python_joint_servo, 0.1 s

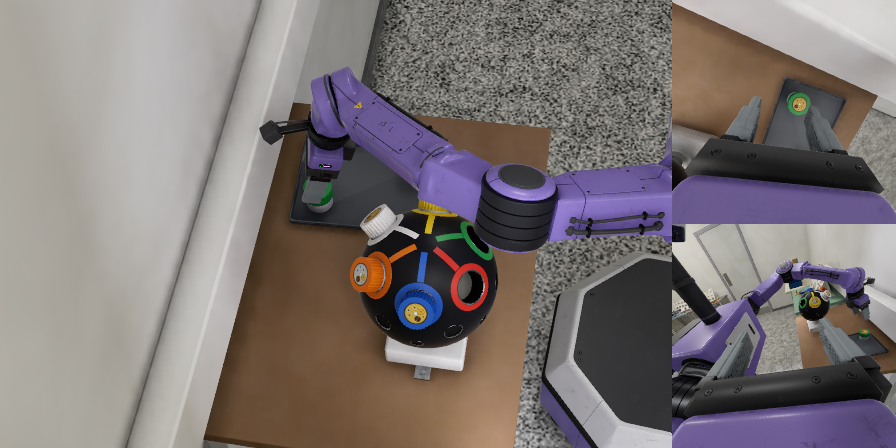R joints 152 90 53 114 23 -91 150, 358 -225 446, -13 98 -13, 99 11 -12, 94. L joints 113 33 57 78 -58 -76 -102, 649 219 143, 28 4 -96, 27 -96 3, 62. Torso joints 762. Base. Camera 229 1130 1585, 21 -49 -85, -96 -26 -9
right.servo_j([2.654, 1.578, 0.925, 1.987, 0.398, -1.591, 2.620])
right.gripper.move(0.094)
left.servo_j([1.980, 0.576, 0.989, 1.370, -1.010, -1.325, -1.777])
left.gripper.move(0.062)
torso.move(0.762)
base.move(0.000, 0.000, 0.000)

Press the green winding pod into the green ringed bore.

right.servo_j([2.654, 1.578, 0.925, 1.988, 0.398, -1.590, 2.619])
left.servo_j([1.917, 0.476, 0.931, 1.393, -1.224, -1.157, -1.662])
